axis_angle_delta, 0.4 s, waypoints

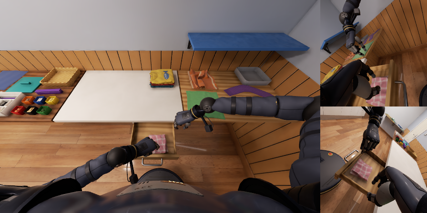R 399 -123 880, 0 -5 -100, -2 100 -5, 14, tips 15 26 124, 15 68 126, 6 43 74, -10 40 66, -22 39 59. L 280 34 840, 12 -23 -97, -52 82 -25, 14, tips 15 -26 125, 15 -67 125, 7 -44 74, -10 -41 66, -21 -39 59. Base. Head 0 53. Camera 124 0 1461, 60 0 -80, 0 -100 0

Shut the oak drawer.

right position: -1.7 -2.8 1.1; gripper: 1.4; thumb: 0.0 0.0 0.0; index: 0.0 0.0 0.0; middle: 0.0 0.0 0.0; ring: 0.0 0.0 0.1; little: 0.1 0.0 0.0
left position: -3.3 0.4 -2.5; rotation: -0.48 0.12 0.87 28.6; gripper: 1.5; thumb: 0.0 0.0 0.0; index: 0.0 0.0 0.0; middle: 0.0 0.0 0.0; ring: 0.0 0.0 0.0; little: 0.0 0.0 0.0
base: 0.0 0.0 0.0
